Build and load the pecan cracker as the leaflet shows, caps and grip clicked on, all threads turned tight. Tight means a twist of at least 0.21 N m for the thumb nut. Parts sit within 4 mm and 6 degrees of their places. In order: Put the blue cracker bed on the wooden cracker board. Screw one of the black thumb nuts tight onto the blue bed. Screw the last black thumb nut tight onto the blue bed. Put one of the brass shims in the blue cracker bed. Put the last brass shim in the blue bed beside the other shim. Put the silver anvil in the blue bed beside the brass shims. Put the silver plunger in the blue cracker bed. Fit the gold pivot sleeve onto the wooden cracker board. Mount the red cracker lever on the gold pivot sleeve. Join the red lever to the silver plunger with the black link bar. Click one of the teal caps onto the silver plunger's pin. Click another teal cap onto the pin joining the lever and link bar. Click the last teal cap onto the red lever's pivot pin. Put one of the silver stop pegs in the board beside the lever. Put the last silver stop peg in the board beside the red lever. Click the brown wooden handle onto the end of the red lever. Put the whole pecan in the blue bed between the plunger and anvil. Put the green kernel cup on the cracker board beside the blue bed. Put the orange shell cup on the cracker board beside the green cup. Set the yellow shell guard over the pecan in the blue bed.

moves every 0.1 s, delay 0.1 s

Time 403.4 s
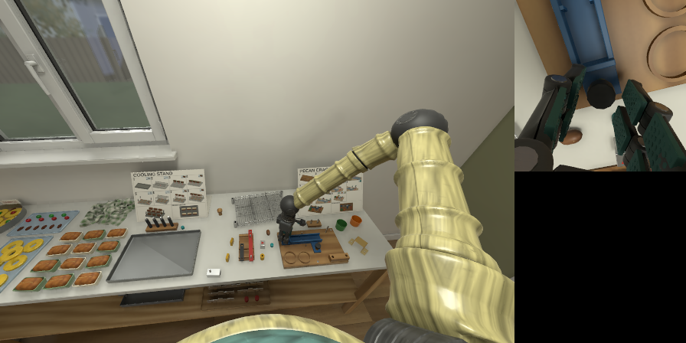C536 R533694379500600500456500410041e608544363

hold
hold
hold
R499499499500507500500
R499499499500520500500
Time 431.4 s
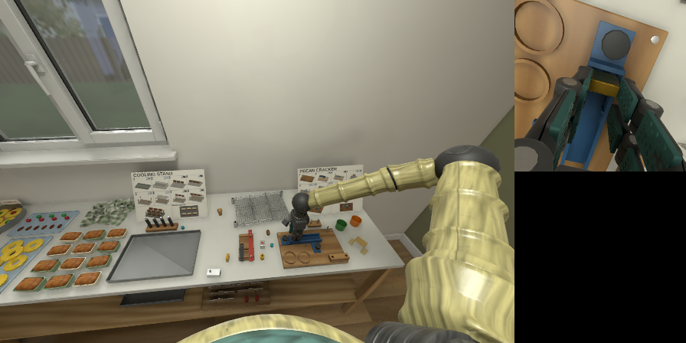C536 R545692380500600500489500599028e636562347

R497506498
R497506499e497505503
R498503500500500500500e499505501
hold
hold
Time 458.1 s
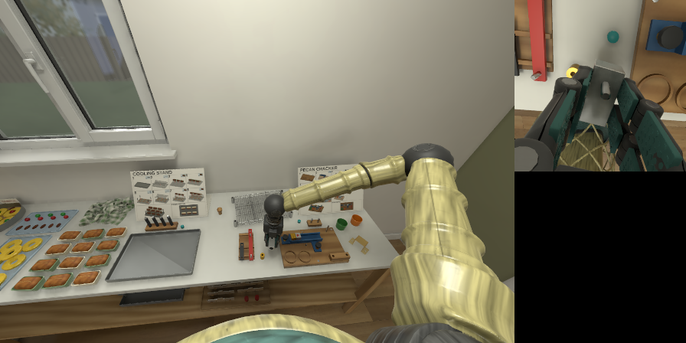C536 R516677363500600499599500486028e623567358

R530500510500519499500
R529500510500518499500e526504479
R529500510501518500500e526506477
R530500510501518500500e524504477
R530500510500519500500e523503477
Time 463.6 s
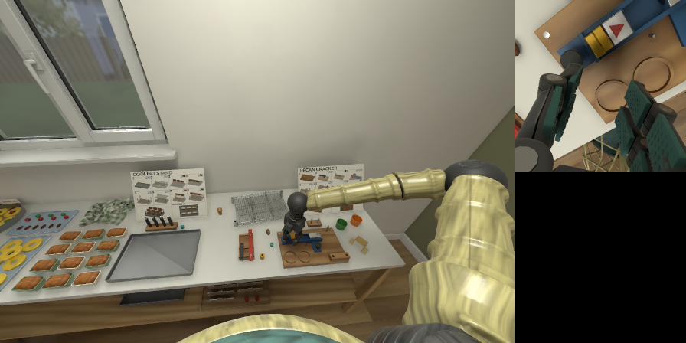C536 R536680369500600500574500432046e643570341

R468503487500482500500
R467503488500482500500
R466503488500482500500
R467505487500482500500
R468508486500483500500
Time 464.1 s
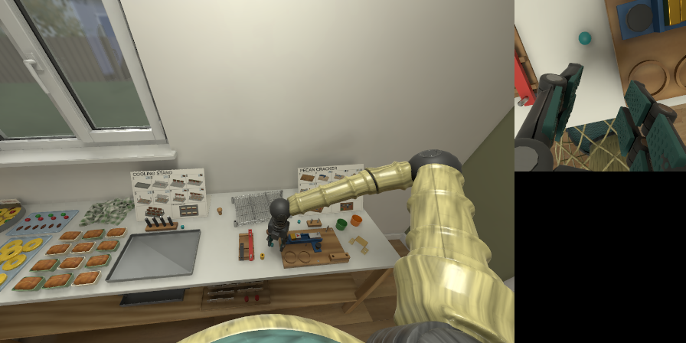C536 R518682361500600500592500462046e628570355

R469511487500483500500e469508521
R473516490500483501500e470510518
R478520492500484501500e473509516
R486518495500487500500e480507511
R494514497500491500500
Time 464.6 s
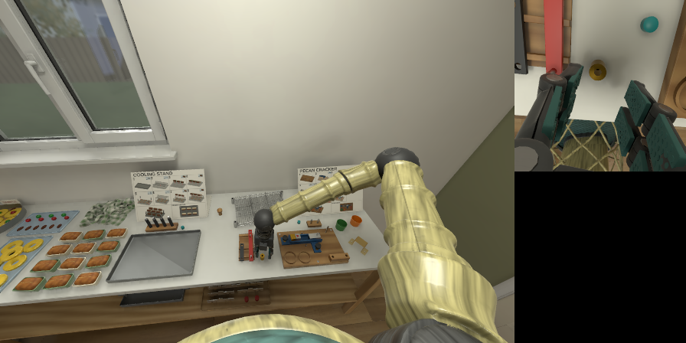C536 R504692355501600500600499494046e608575367

R499506499
hold
hold
R499500500
hold
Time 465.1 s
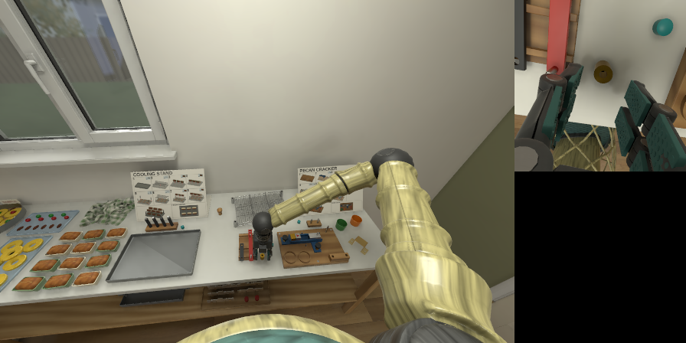C536 R503693355500600500600500498046e607576367

hold
R500507504500500500487
R500514509
R499520509
R499521505
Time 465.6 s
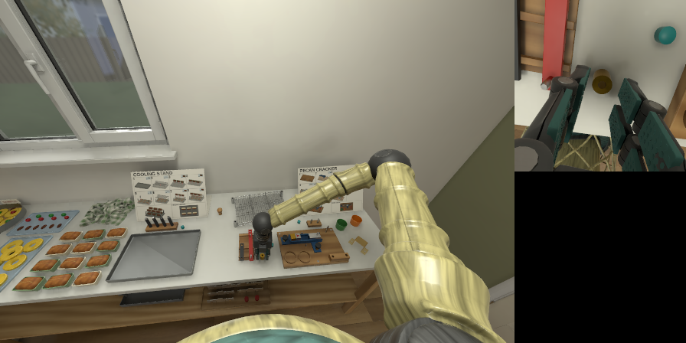C536 R503698358500600500600500498033e606577368

R500518502
R500513500
R500507500500500500500
hold
hold
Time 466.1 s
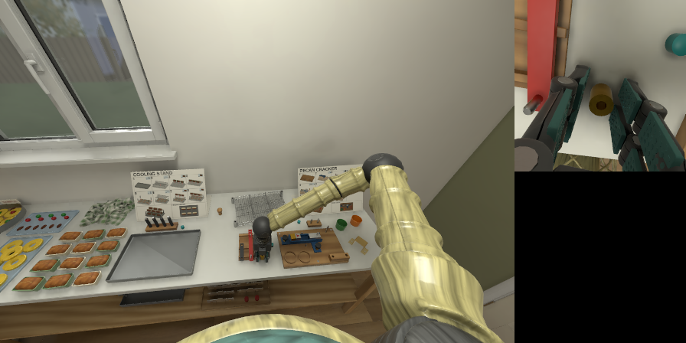C536 R503705359500600500600500498033e603581369

R500499499500500500467
hold
hold
hold
hold
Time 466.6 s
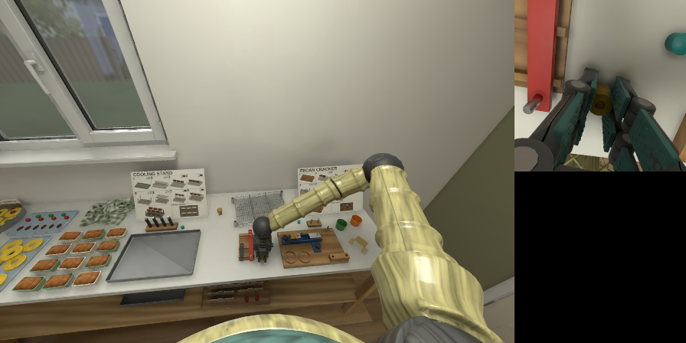C536 R503705359500600500600500498017e604581369

hold
R499490500
R500479501
R504466502500499500500e516483493
R510458503500498500500
R521458508500498500500
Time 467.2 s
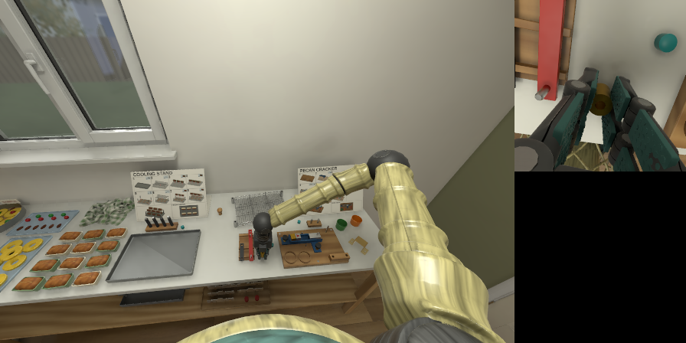C536 R504697359500600500600500498017e607577367

R532465512
R541475515499498500500
R547485517
R549494519500498499500e544500466
R550499519500498499500e539504466
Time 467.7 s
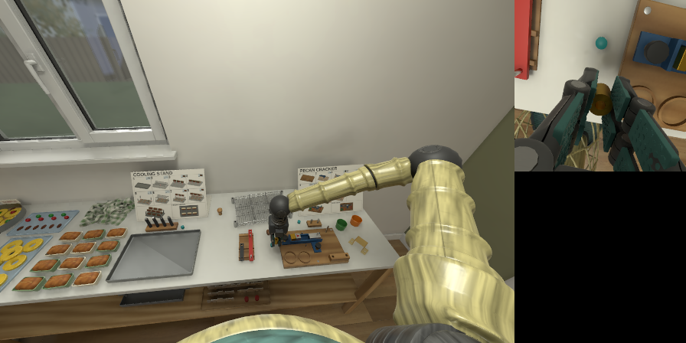C536 R522680366499600500600501502017e629566354

R550501519500498499500
R549501519
R549501519500499499500
R549501519500498500500
R549501518500498500500
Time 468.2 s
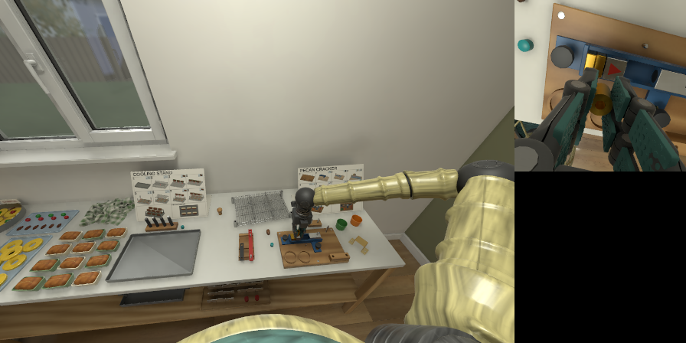C536 R552680379500600500600500505017e652568331

R550501518501498499500
R549501519501498499500
R548502518500498499500
R547502518
R543503517501499499500
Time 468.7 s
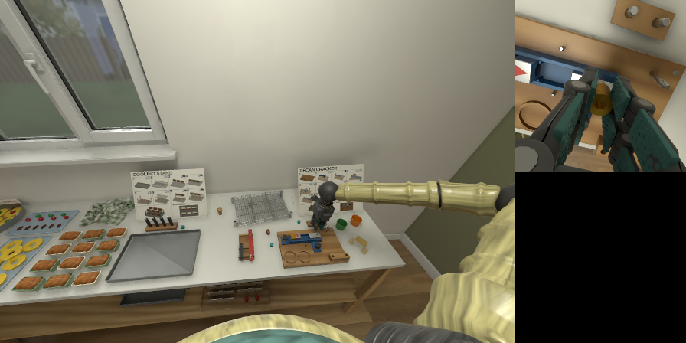C536 R577681388500600500600500509017e661571319

R532504512501499500500
R520504508500499500500
R509502504
hold
hold
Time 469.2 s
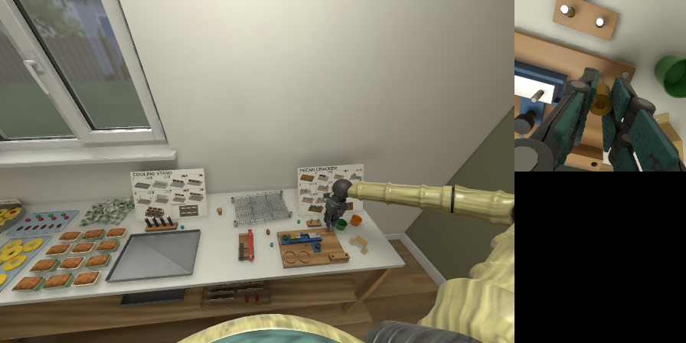C536 R592683394500600500599500511017e664573312

hold
R499499499
hold
R499499499
hold
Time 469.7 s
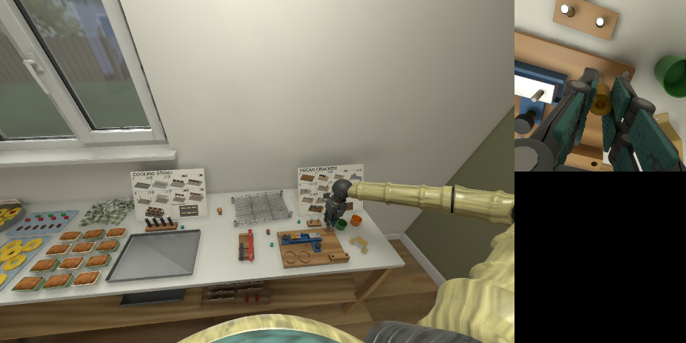C536 R592683394500600500599500511017e665573312

hold
hold
hold
R499504499
R500509498501500499500
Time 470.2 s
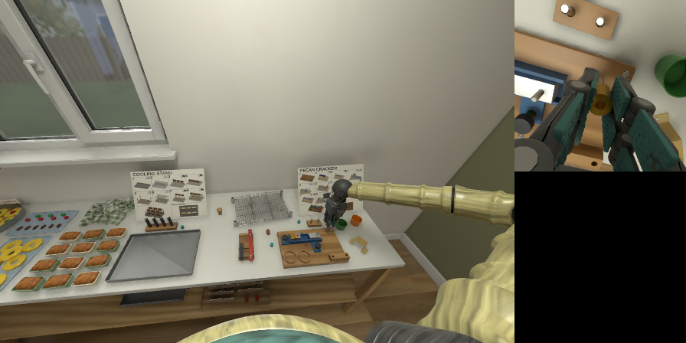C536 R592683394500600500599500511017e664573312

R500511499
R500509499
hold
R499501500
R499499500
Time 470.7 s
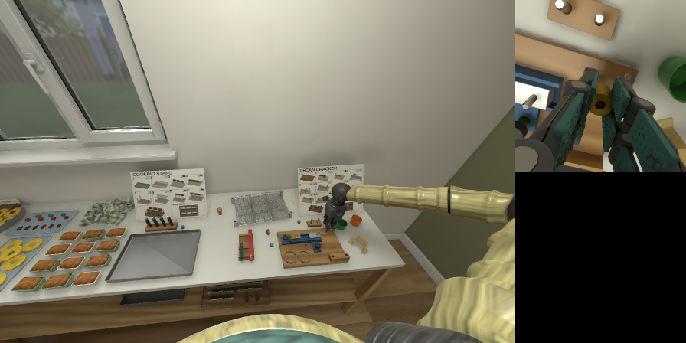C536 R593687394501600500599499511017e663573314

hold
hold
hold
R499508500
R499517500
R500522500
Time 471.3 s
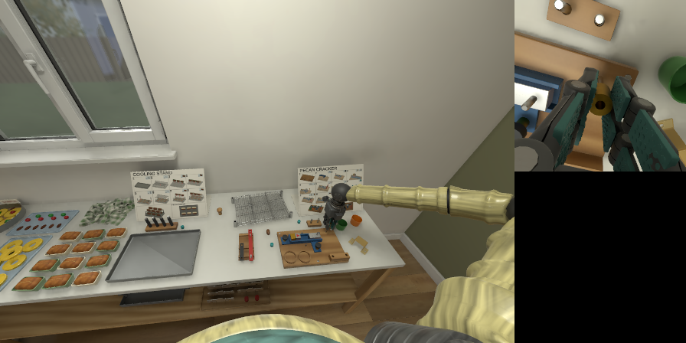C536 R592689394501600500599499511017e663573315

R500522500
R499517500
R499511499
R499505500
Re502504499
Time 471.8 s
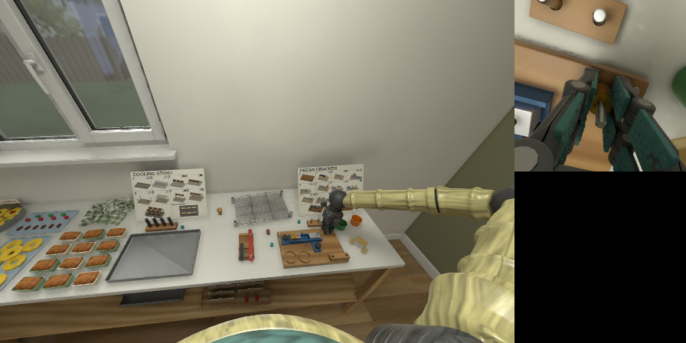C536 R592699394501600500599499511017e660573320

hold
hold
R500500500500500500512
hold
hold
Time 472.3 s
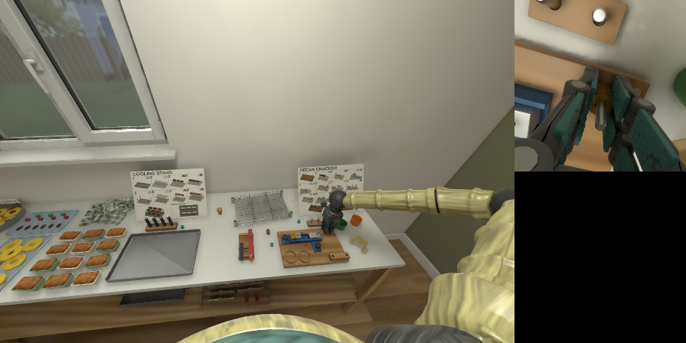C536 R592699394500600500599500511018e660574320

R499500499
hold
hold
hold
R500488500
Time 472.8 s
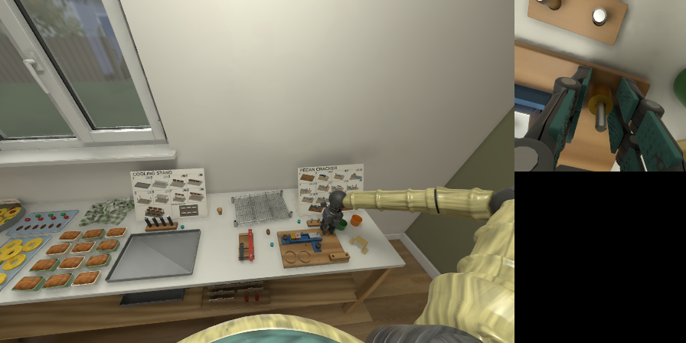C536 R592699394501600500599499511029e660574320

R500476500500500500515
R499465499
R496460499
R486465499
R473475498
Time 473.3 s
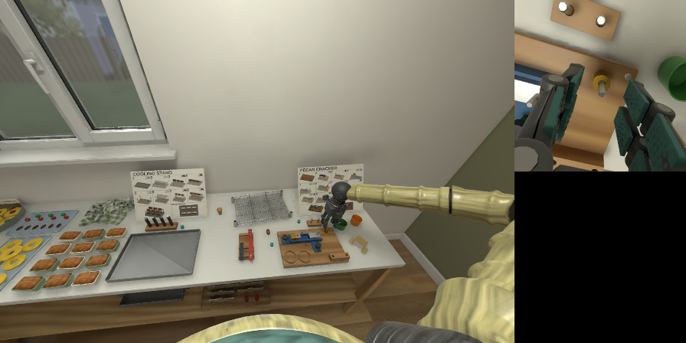C536 R591684394500600501599500511044e664573313

R458485497
R448492497500501500500
R444497496e477491536
R443500495
R444502495
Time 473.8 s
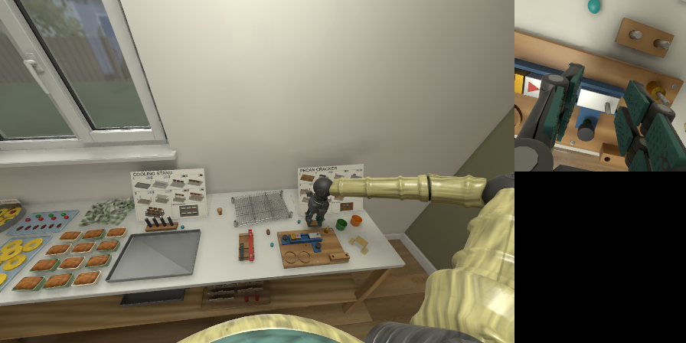C536 R563679391501600501600499510044e653569330

R445502496
R444502495
R444502495
R444502495500501500500e461500535
R445502495
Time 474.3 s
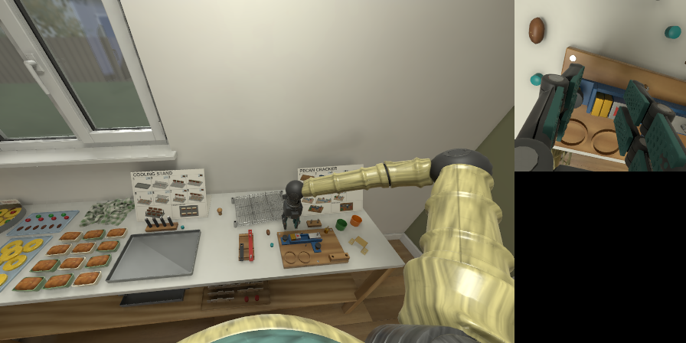C536 R536680389501600501600499510044e636565347

R445502496
R444502496
R444504495
R444504495e453505526
R447507496e456510522
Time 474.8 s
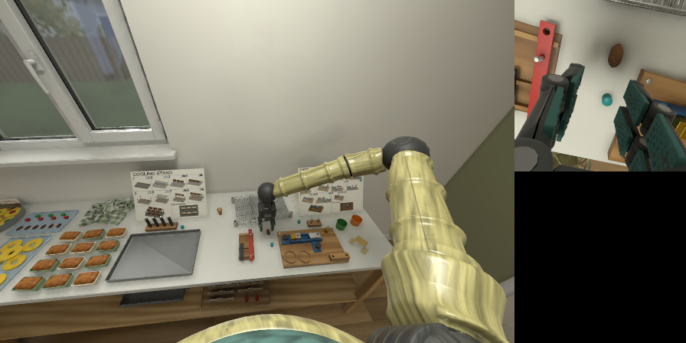C536 R505682386501600500600499509044e611564365

R453511496e457510519
R467514497500501501500
R481513499
R493509499
hold
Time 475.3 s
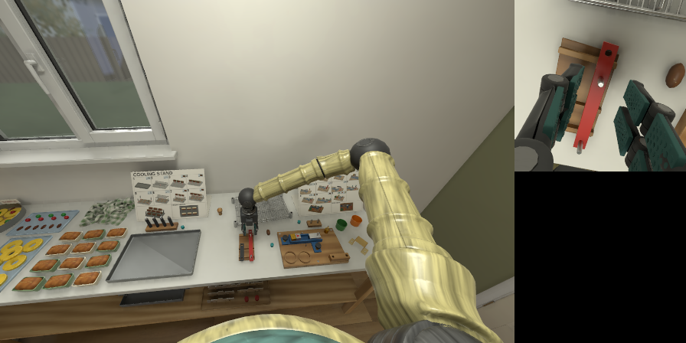C536 R487689384501600500600499508044e590570374

hold
hold
hold
R501504491500500500487
R502509482
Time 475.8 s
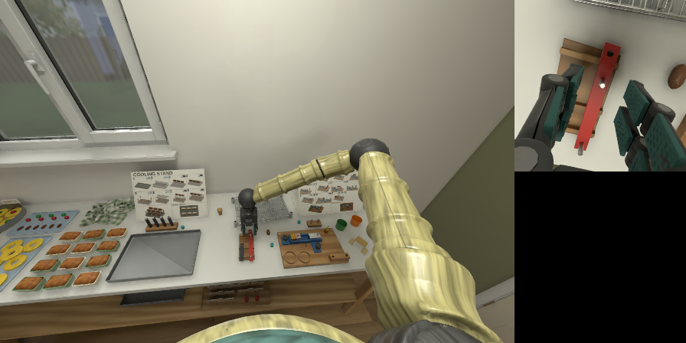C536 R487690383500600500600500508043e591571374

R503514476500499500500
R503516475
R502520483
R500522494
R500519499
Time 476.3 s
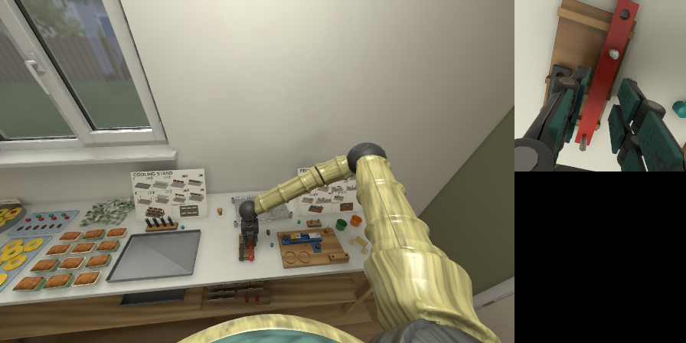C536 R488699374500600500600500509031e589576375

R500514500
R500508500
hold
hold
R500500499500500500469
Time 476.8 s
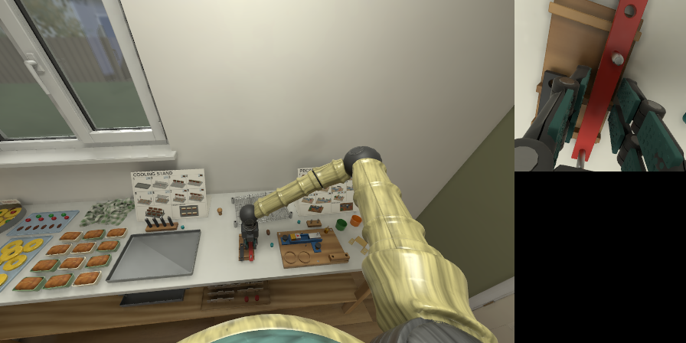C536 R488703374500600500600500509031e588578375

hold
hold
R500500500
hold
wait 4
R500491500
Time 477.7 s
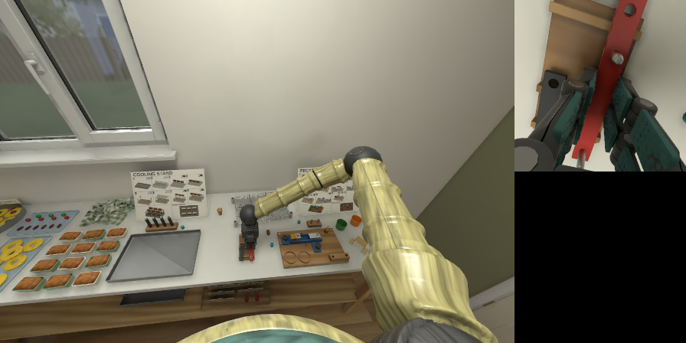C536 R488703374500600500600500509020e588578375

R501480500e508490499
R505468500
R513461499
R525462500
R538470500e545484480
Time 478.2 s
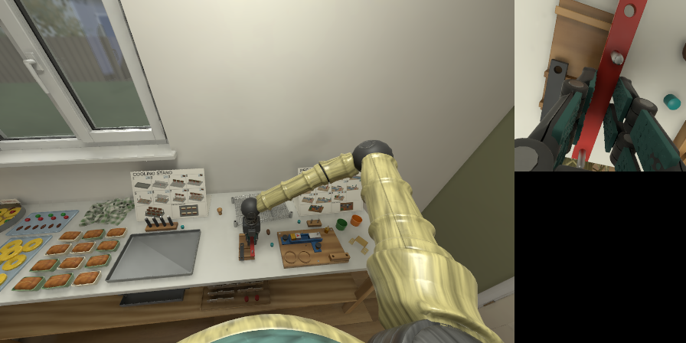C536 R491690374500600500600500509020e595570373

R546480499
R550489499
R551496500
R551499499500499499500
R552500499
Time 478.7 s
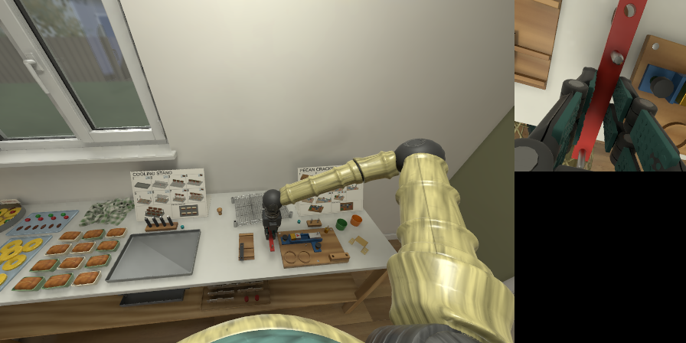C536 R519680374500600500600500509020e626564356

R552501499
R552501499500500500500e545508460
R551501499
R551501499
R551501499
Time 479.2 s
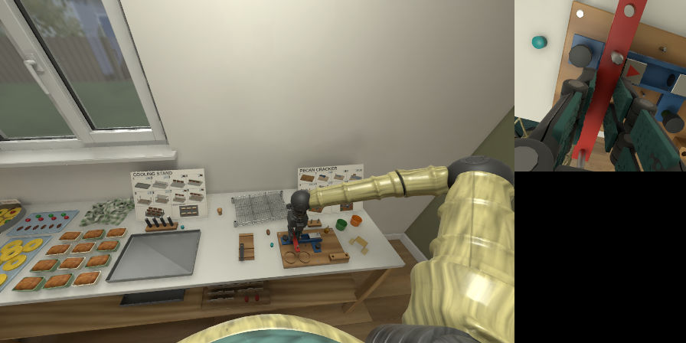C536 R544681374499600500600501510020e645567338

R551501499
R551501500
R551501499500499500500
R551501499
R549502499
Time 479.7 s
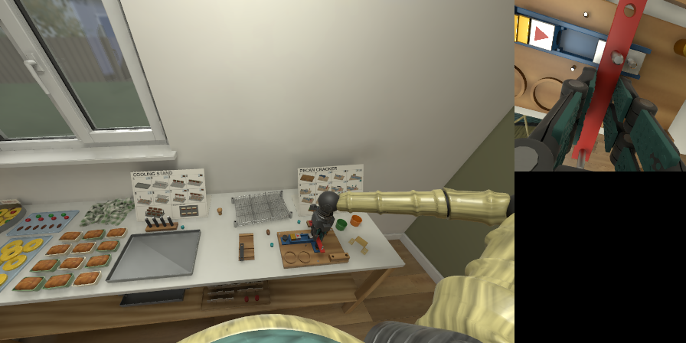C536 R576682374499600500599501511020e667575307

R544503500
R533505500
R520505500
R509503500
hold
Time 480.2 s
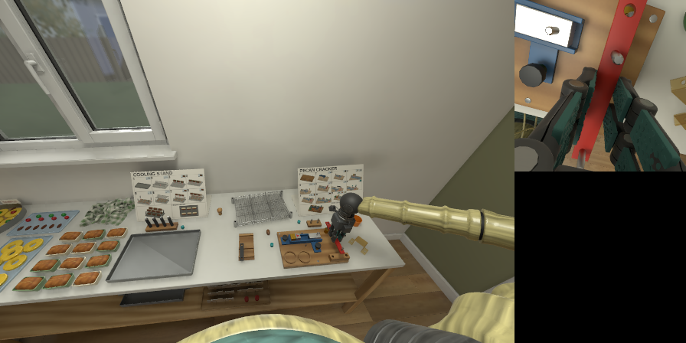C536 R594684374499600500599501511020e672580294

hold
hold
hold
hold
hold
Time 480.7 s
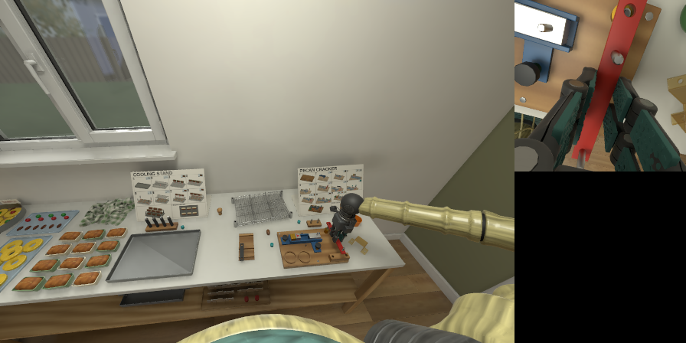C536 R595685374500600501599500511020e673580294

R499499500
hold
hold
hold
R499504500
R499509500500500499500
